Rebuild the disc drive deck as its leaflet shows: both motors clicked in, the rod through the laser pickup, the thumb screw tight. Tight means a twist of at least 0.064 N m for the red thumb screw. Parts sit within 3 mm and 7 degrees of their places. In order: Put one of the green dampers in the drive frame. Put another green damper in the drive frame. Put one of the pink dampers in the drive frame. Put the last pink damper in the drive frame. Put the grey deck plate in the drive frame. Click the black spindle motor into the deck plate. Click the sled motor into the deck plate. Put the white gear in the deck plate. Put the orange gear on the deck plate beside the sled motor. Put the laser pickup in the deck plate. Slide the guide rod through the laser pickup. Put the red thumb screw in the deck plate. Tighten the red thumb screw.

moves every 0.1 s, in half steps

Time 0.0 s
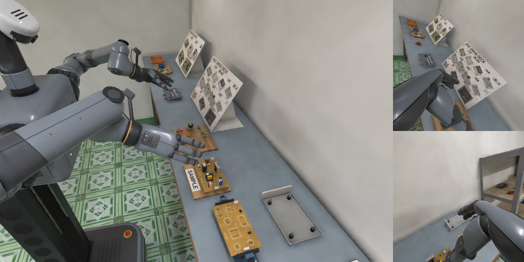C537 R489603371543568560583496445096t517487622i529606624m506607625r482607621e415558275 L464608482584549478491472404096t517513622i529394624m506393625r482393621e350599515

hold
R500496500 L500496500
R500486500e500486500 L500486500e500486500
R500472500e500470500 L500472500e500470500
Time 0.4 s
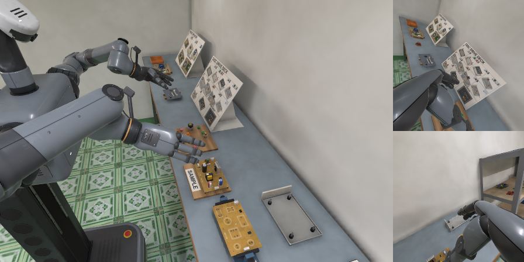C537 R489600371543568560583496445096t517487622i529606624m506607625r482607621e415557275 L464606482584549478491472404096t517513622i529394624m506393625r482393621e350598515

R500460500e500460500 L500460500e500460500
R498452499e499462498 L498452499e502458501
R498450499e499462498 L500450500e502458501
R500452500e501460498 L500452500e502458501
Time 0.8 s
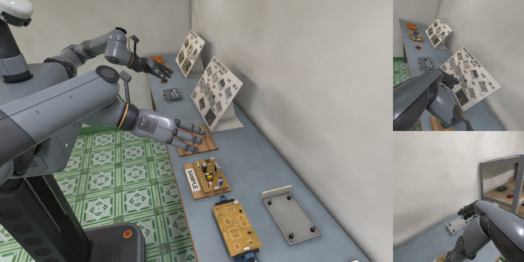C537 R489590371543568560583496445096t517487622i529606624m506607625r482607621e415549275 L464596482584549478492472404096t517513622i529394624m506393625r482393621e351589515

R500456500e500456500 L500456500e500456500
R500458500e500456500 L500458500e498456499
R500456500e500458500 L500456500e500456500
R500458500e500458500 L500458500e500458500
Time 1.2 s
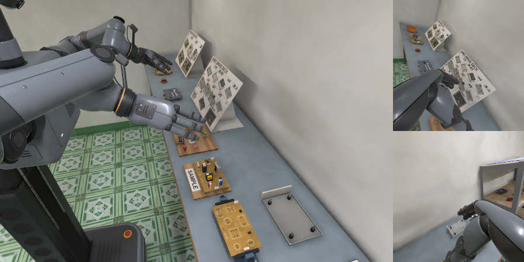C537 R489581371543568560583496445096t517487622i529606624m506607625r482607621e415540275 L464586482584549478491472404096t517513622i529394624m506393625r482393621e351579515

R500462500e500458500 L500460500e500460500
R500462500e500458500 L500460500e500460500
R500458500e500458500 L500460500e500460500
R500458500e500458500 L500458500e500458500
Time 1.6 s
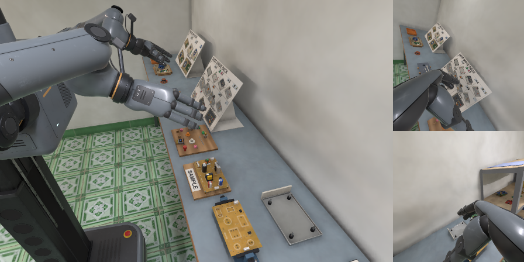C537 R489572371543568560583496445096t517487622i529606624m506607625r482607621e415531275 L464578482584549478492472404096t517513622i529394624m506393625r482393621e351570515

R500464500e500458500 L500464500e498460499
R500474500e501458502 L500474500e496464499
R500488500e501474502
Re500492500
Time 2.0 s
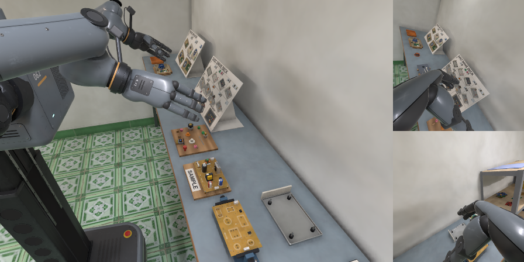C537 R489568371543568560583496445096t517487622i529606624m506607625r482607621e415523275 L464573482584549478491472404096t517513622i529394624m506393625r482393621e350563515

L500500500
hold
hold
B500500499
B500500491
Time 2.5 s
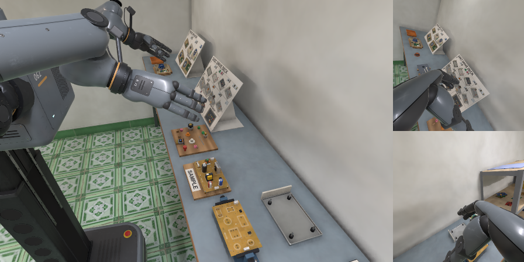C537 R489568371543568560583496445096t517487622i529606624m506607625r482607621e415523275 L464573482584549478491472404096t517513622i529394624m506393625r482393621e350563515

B500500475
R501500498 L501500498 B500500462
B500500461
B500500476
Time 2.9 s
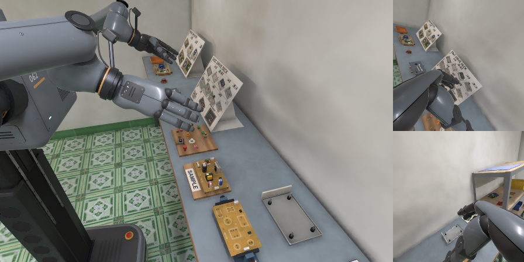C537 R487568360548568556578496438096t517487622i529606624m506607625r482607621e405523271 L473573473582549470483472406096t517513622i529394623m506393625r482393621e362563516

B504500493
L498500506 B514500503
B528500503
B541500501
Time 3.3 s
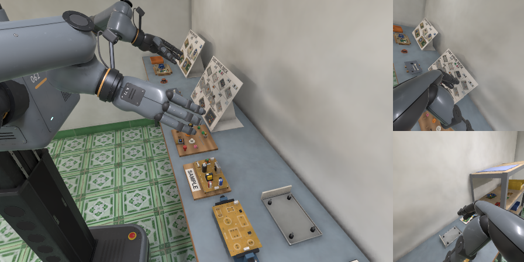C537 R490567359549567555577496437096t517487622i529606623m506607625r482607621e409523271 L477572472582549470482472406096t517513622i529394623m506393625r482393621e369563516

B552500500
B559500499
B562500499
B561500499
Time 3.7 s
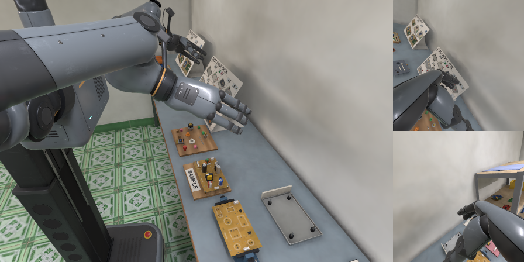C537 R517568361549568555577496436096t517487622i529606623m506607625r482607621e433523274 L504573474581549469482472406096t517513622i529394623m506393625r482393621e393563519

B557500499
B549500499
B538500499
B525500500
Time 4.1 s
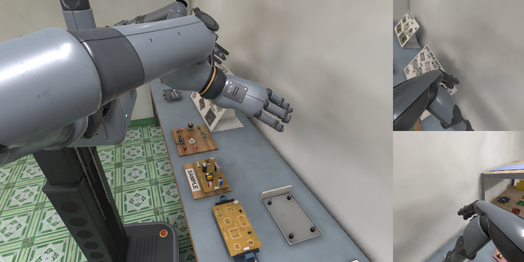C537 R539568363549568555577496436096t517487622i529606623m506607625r482607621e454523276 L526574477581550469482472406096t517513622i529394623m506393625r482393621e415563521

B512500501
B502500510
B499500526
R493496502 B499500545
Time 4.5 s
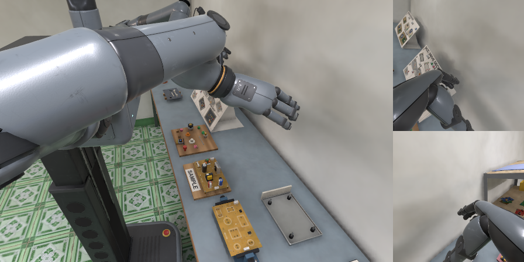C537 R541568366547567557579496439096t517487622i529606623m506607625r482607621e460523277 L525573479582549472484472405096t517513622i529394623m506393625r482393621e414563521

R503500505 L501500504 B500500554
Le496496499 B500500551
B500500538
B500500519
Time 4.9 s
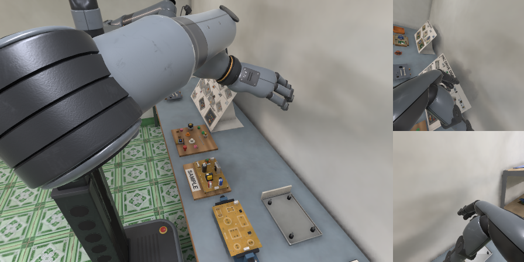C537 R544568386539568563587496451096t517487622i529606623m506607625r482607621e476523285 L512574495585550484498472404096t517513622i529394623m506393625r482393621e395563518

L498496493
hold
hold
hold
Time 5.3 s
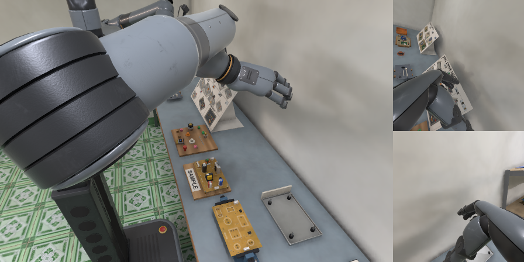C537 R544568385538567563587496451096t517487622i529606623m506607625r482607621e477523285 L511573494586549485499472404096t517513622i529394623m506393625r482393621e394563518

R499500502
hold
hold
hold
